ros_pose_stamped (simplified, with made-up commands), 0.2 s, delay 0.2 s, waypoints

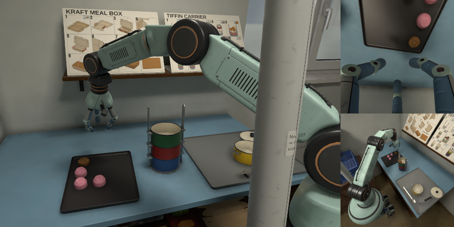R 575 417 171, 24 6 -97, 38 91 15, 51, tips 0 -33 146, 29 17 147, -28 17 147. Base. Camera -277 431 545, 88 -31 -37, -32 -95 3
pose: {position: {x: 0.5745, y: 0.4169, z: 0.1712}, orientation: {x: 0.202, y: 0.971, z: 0.054, w: 0.112}}
gripper: {position: 0.0507}
thumb: {thumb_x: 0.0000, thumb_y: -0.0331, thumb_z: 0.1465}
index: {index_x: 0.0293, index_y: 0.0171, index_z: 0.1470}
middle: {middle_x: -0.0284, middle_y: 0.0168, middle_z: 0.1471}
base: {forward: 0.0000, left: 0.0000, turn_left: 0.000}

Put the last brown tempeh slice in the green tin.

pose: {position: {x: 0.5808, y: 0.4792, z: 0.0957}, orientation: {x: 0.179, y: 0.967, z: 0.059, w: 0.169}}
gripper: {position: 0.0510}
thumb: {thumb_x: 0.0000, thumb_y: -0.0331, thumb_z: 0.1460}
index: {index_x: 0.0292, index_y: 0.0171, index_z: 0.1470}
middle: {middle_x: -0.0283, middle_y: 0.0169, middle_z: 0.1471}
base: {forward: -0.0001, left: 0.0000, turn_left: 0.000}
